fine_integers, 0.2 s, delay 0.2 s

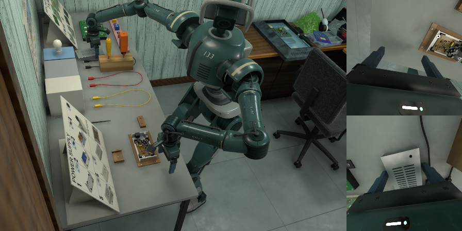R 346 -687 22, -1 0 -100, 8 100 0, 92. L 402 256 104, 0 1 -100, -11 -99 -1, 100. Base. Camera 878 861 1129, -44 -56 -70, -85 51 12
34641,-68681,2232,-1261,-31326,-35,9200,40208,25631,10389,-31260,1672,29,9975,0,0,0

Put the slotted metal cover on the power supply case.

34642,-68681,2232,-1263,-31327,-31,7000,40213,25629,10385,-31262,1657,34,9975,1,19,0
